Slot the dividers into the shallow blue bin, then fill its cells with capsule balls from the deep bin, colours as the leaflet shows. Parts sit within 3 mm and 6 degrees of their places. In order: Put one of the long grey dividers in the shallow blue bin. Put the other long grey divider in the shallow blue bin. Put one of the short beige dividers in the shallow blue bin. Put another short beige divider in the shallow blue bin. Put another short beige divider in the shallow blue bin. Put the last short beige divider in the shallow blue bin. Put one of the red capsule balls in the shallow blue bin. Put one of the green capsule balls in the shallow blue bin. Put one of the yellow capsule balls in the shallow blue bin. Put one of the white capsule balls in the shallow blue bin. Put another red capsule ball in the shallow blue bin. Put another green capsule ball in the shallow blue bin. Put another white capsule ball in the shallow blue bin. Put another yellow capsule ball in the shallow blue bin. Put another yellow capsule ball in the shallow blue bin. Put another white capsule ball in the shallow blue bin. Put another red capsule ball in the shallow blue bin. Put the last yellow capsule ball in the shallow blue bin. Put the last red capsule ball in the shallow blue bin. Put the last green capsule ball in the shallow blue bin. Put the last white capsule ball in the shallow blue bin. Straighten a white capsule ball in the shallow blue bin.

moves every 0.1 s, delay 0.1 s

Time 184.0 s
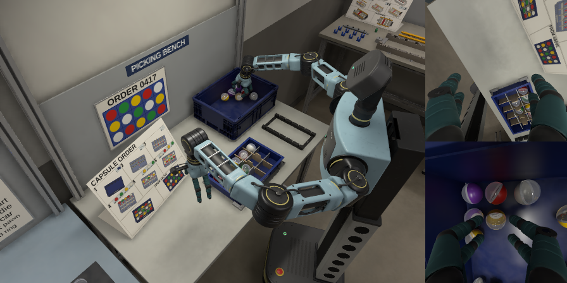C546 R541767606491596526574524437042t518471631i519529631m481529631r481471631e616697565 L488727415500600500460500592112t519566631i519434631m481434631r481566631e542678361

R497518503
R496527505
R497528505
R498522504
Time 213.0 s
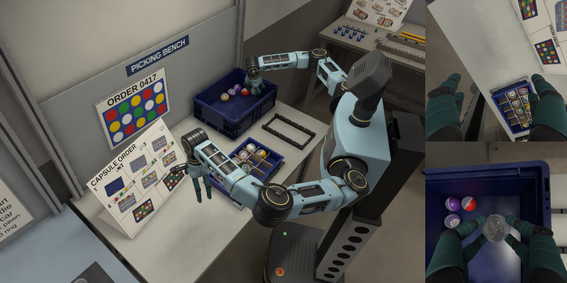C546 R557751588517592535576511436030t519477631i519523630m481522630r481478631e625693567 L488727415500600500460500592112t519566631i519434631m481434631r481566631e542678361

R497454441493500502500e492486498
R497460438493501502500e487487497
R497468434492501502500e484489496
R496478430492501503500
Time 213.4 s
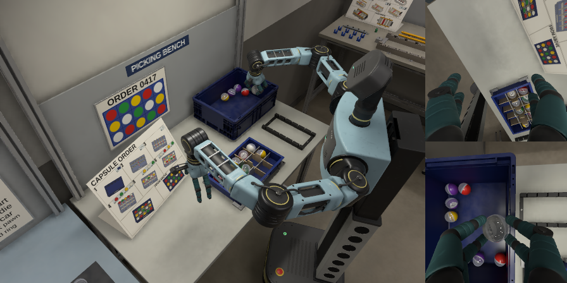C546 R556736569513595529576509435030t519477631i519523630m481522630r481478631e624689567 L488727415500600500460500592112t518566631i519434631m481434631r481566631e542678361

R496488427492500503500
R496496426492500503500
R496502426491500503500
R496511427491500503500
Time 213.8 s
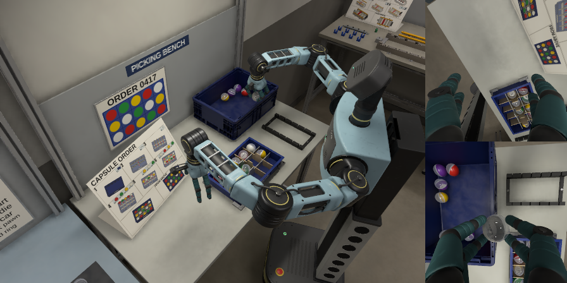C546 R554731547510597522575507435030t519477631i519523630m481522630r481478631e618688566 L488727415500600500460500592112t518566631i519434631m481434631r481566631e542678361

R496521430492500503500
R496532434492500503500
R497540439493500503500
R497546442493501503500e474514488
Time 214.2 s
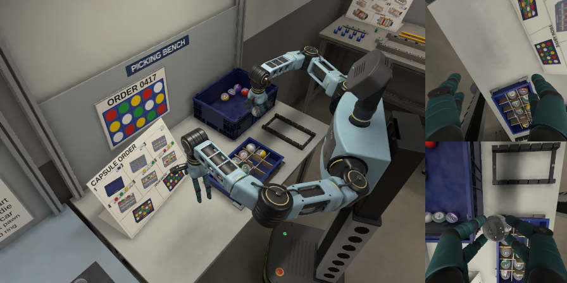C546 R552736524507599514575505434030t519477631i519523630m481522630r481478631e609689562 L488727415500600500460500592112t518566631i519434631m481434631r481566631e542678361

R497548443493501503500e474518486
R497549443493500503500e473519484
R498550443493500503500
R498550444493500504500
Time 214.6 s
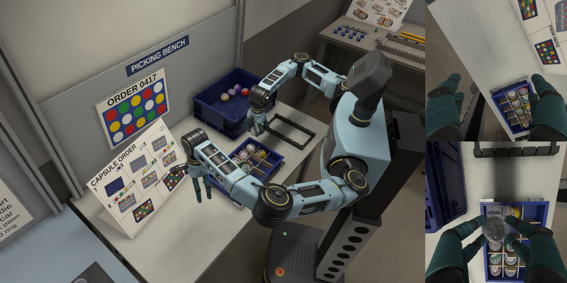C546 R551751506504600508575502434030t519477631i519523630m481522630r481478631e600694558 L488727415500600500460500592112t518566631i519434631m481434631r481566631e542678361

R498547447493500504500
R499534461
R500519477
hold
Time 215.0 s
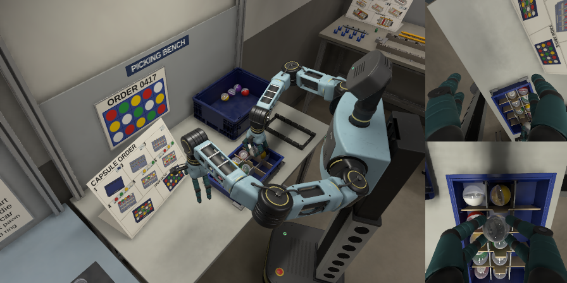C546 R549766489501600502575500434030t519477631i519523630m481522630r481478631e592702551 L488727415500600500460500592112t518566631i519434631m481434631r481566631e542678361

hold
hold
hold
hold
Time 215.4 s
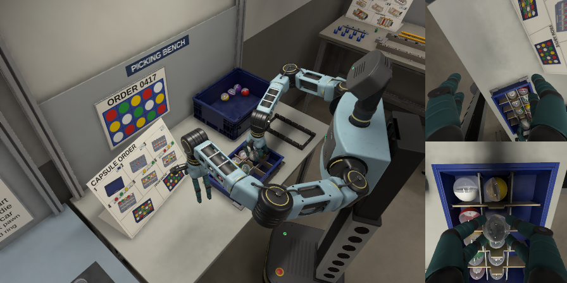C546 R549768487500600500575500434030t519477631i519523630m481522630r481478631e591703550 L488727415500600500460500592112t519566631i519434631m481434631r481566631e542678361

hold
R501500501
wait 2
R503510502
R504519504
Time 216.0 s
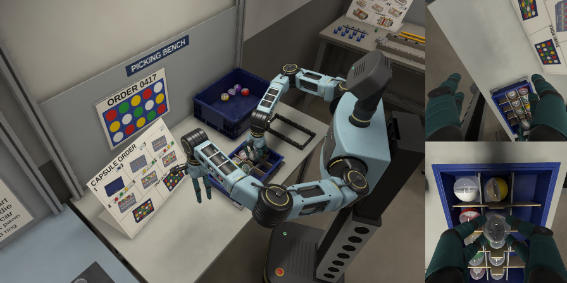C546 R549768487500600500575500434030t519477631i519523630m481522630r481478631e592703550 L488727415500600500460500592112t518566631i519434631m481434631r481566631e542678361

R504522504
R503518502
R502511501
hold
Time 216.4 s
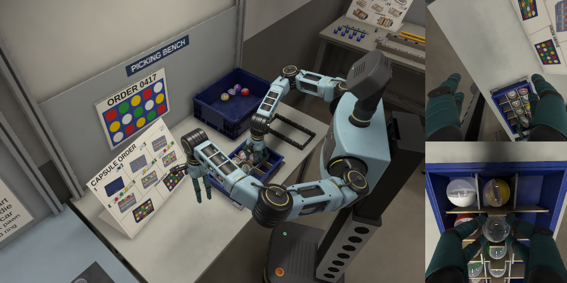C546 R550775488500600500575500434030t519477631i519523630m481522630r481478631e592706550 L488727415500600500460500592112t518566631i519434631m481434631r481566631e542678361

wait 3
Rt500503499i500494498m500495498r500506498
Rt500499500i500499500m500499500r500499500
Rt500498500i500502500m500502500r500498500
Rt500496500i500504500m500504500r500496500
Ri500504500m500504500
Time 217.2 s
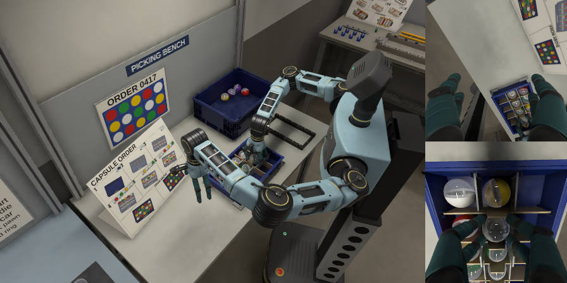C546 R550776488500600500575500434032t519475631i519524630m481523630r481476631e593706550 L488727415500600500460500592112t518566631i519434631m481434631r481566631e542678361

Rt500497500
Ri500502500m500502500r500497500
Rr500498500
R501488500r500498500
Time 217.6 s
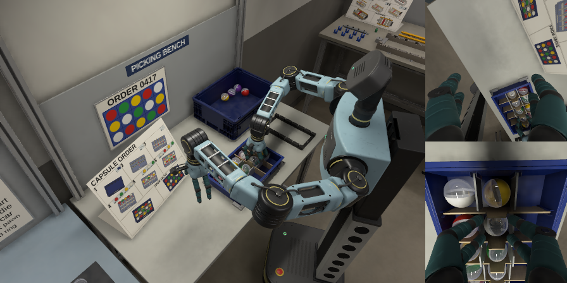C546 R550776488500600500575500434039t519472631i519527630m481527630r481473631e593706550 L488727415500600500460500592112t519566631i519434631m481434631r481566631e542678361

R500466499m500501500
R491458489i500501500
R478468473t500499500m500501500
R465486458r500499500
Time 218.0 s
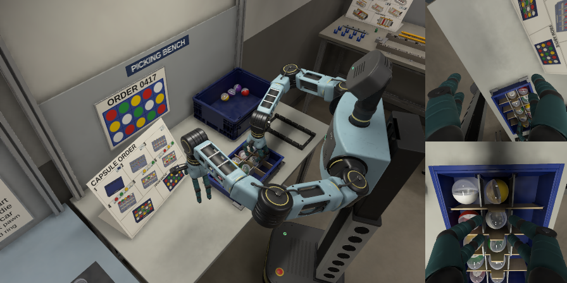C546 R549768487499600500575500434040t519472631i519528630m481528630r481472631e592704550 L488727415500600500460500592112t519566631i519434631m481434631r481566631e542678361

R456499449
R453505446
R453507445i500501501m500501501
R454507445
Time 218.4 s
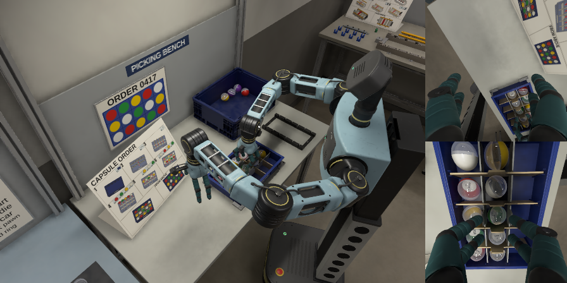C546 R537765473501600501575500434042t519471631i519529630m481528630r481471631e580704536 L487727415500600500460500592112t518566631i519434631m481434631r481566631e542678361

R454507445
R462505455
R477503471
R490501487
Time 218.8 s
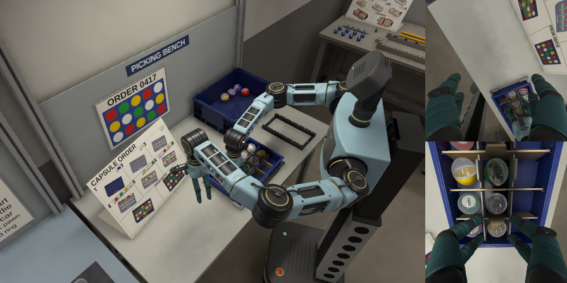C546 R522768456502600501575499434043t519471631i519530631m481529631r481471631e571705514 L488727415500600500460500592112t518566631i519434631m481434631r481566631e542678361

hold
hold
hold
R514497515t500505501i500494500m500494500r500505501
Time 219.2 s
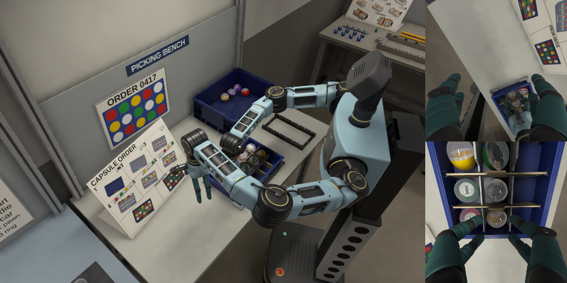C546 R519768453500600500575500434043t519471631i519530631m481529631r481471631e570705509 L488727415500600500460500592112t518566631i519434631m481434631r481566631e542678361

R527493529t500511501i500487500m500487500r500511501
R538491543t500512500m500487500r500512500
R543490549t500502499i500496499m500496499r500504499e521494561
R545492550t500506498i500491497m500491497r500509497e525494558
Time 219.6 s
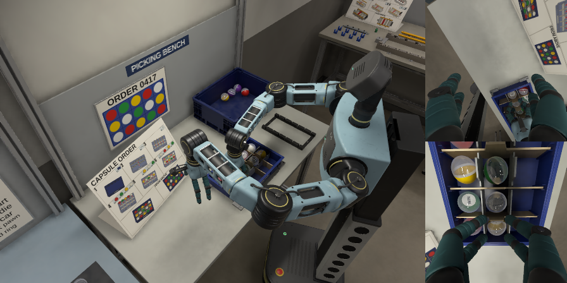C546 R525767459499600500575501434024t519480631i519520631m481520632r481479632e572704520 L487727414500600501460500592112t519566631i519434631m481434631r481566631e542678361

R545495549500500499500t500502499i500497499m500497499r500503499e529494555
R545498548t500506499i500493498m500493498r500507498
R545501548t500506498i500491497m500491497r500509497
R545504549t500507498i500490496m500490496r500510496
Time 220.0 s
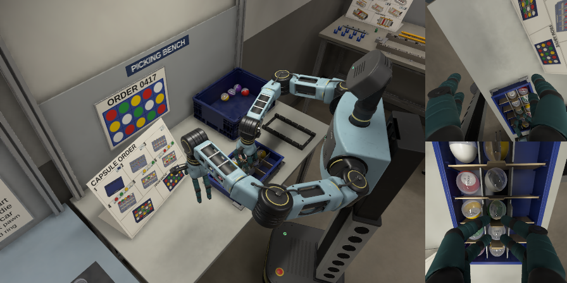C546 R539765475498600500575501434015t519484630i519515630m481514630r481485630e581703539 L488727415500600500460500592112t519566631i519434631m481434631r481566631e542678361

R545507549t500498501i500502501m500502501r500498501
R545510549t500499501i500500501m500500501r500500501
R542510546500500499500t500496503i500507504m500508504r500493504
R531508533
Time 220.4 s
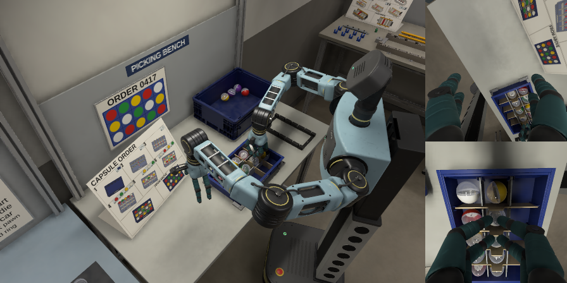C546 R552767490499600499575501434007t519487630i519510629m481510629r481489629e596702554 L488727415500600500460500592112t519566631i519434631m481434631r481566631e542678361

R518504518t500498501
R508502507
hold
Ri500501500
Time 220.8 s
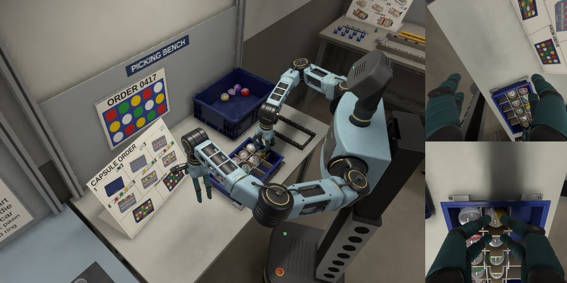C546 R560769498499600499575500434014t519485631i519514631m481515631r481485631e605702560 L488727415500600500460500592112t518566631i519434631m481434631r481566631e542678361

hold
R500492510502500499500t500489500i500512500m500512500r500488500
R498481528504500499500t500486500i500514500m500514500r500486500
R496469545506500499500
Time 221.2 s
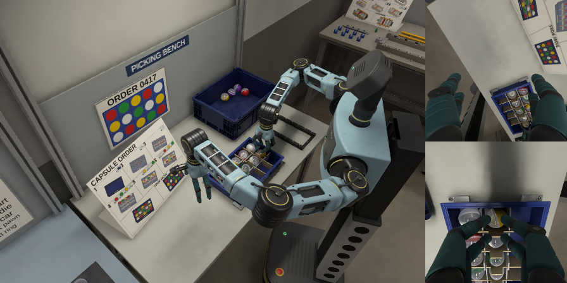C546 R560768499500600500575500434018t519482631i519517631m481517631r481483631e606702560 L488727415500600500460500592112t519566631i519434631m481434631r481566631e542678361

R495463555508500499500i500507500
R495461559509500498500
R494460560509500498500
R494461561509500498500e519482507
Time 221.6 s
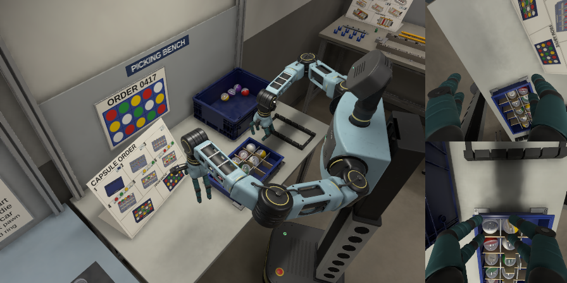C546 R558758515501600507575504434042t519471631i519529631m481529631r481471631e613697564 L488727415500600500460500592112t518566631i519434631m481434631r481566631e542678361

R494463562509500498500
R494469564510500498500
R494476567510500498500
R493484569511500498500
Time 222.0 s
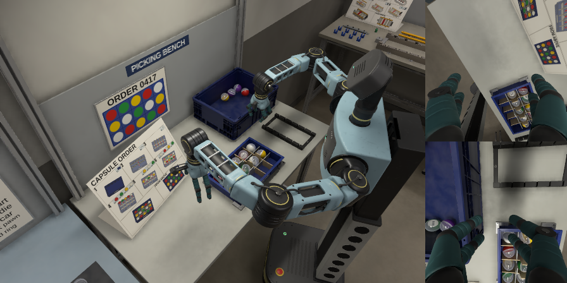C546 R556746535503599516575508435042t519471631i519529631m481529631r481471631e620692566 L488727415500600500460500592112t519566631i519434631m481434631r481566631e542677361

R493491571511500498500
R493498572512500498500
R493504571512500498500
R494512570512500498500
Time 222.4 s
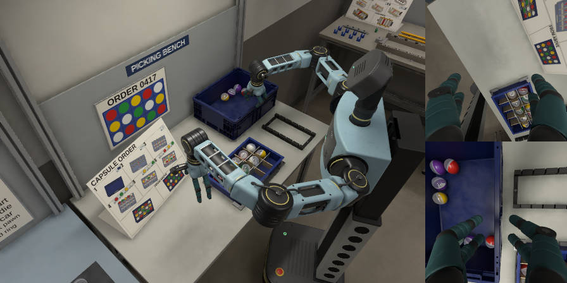C546 R553742558505596526575513436043t519470631i519529631m481529631r481471631e624691567 L488727415500600500460500592112t519566631i519434631m481434631r481566631e542677361

R494520568511500498500
R494528566510500498500
R494534563510500499500
R494537561510500499500e486507497
